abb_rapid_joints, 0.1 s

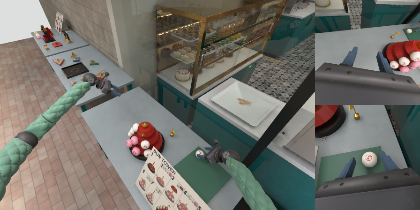R joints 71 47 -91 81 -59 40 -62, 912 -218 69, 23 70 -68, 95 -32 0, 71. L joints 40 50 -21 89 -97 69 -31, 914 460 287, 54 -54 -64, -70 -71 0, 56. Torso joints 730. Base. Camera 313 -254 998, 61 39 -69, 53 -85 -1
T_ROB_R: MoveAbsJ [70.8,46.8,-90.9,80.6,-58.6,39.6,-61.5], vmax, fine, tool0;
T_ROB_R: g_MoveTo 70.9;
T_ROB_L: MoveAbsJ [40.4,50.2,-20.6,89.0,-97.0,69.0,-31.1], vmax, fine, tool0;
T_ROB_L: g_MoveTo 55.9;
Set_torso [730.3];
Set_base [0.0,0.0,0.0];

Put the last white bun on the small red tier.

T_ROB_R: MoveAbsJ [69.8,46.8,-90.1,80.1,-58.0,39.1,-62.7], vmax, fine, tool0;
